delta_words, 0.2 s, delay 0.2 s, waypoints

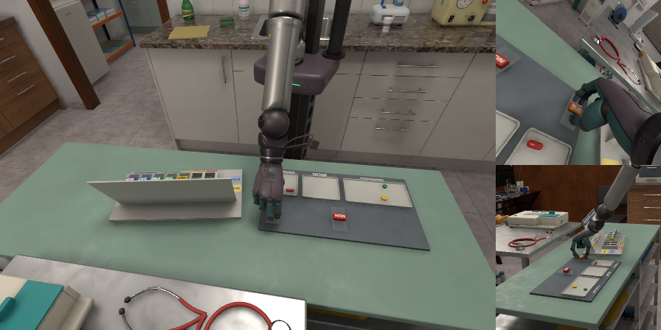R 48 582 427, 0 100 0, -15 0 -99, 28, tips 15 26 125, 24 68 126, 7 68 126, -10 40 66, -21 39 59. Base. Camera 1414, -3 69 72, 100 4 0

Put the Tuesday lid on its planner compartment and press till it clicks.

R right 0 tipaway 0 close 14t500508500i500493500m500492500r500500500l500500500 B500499500
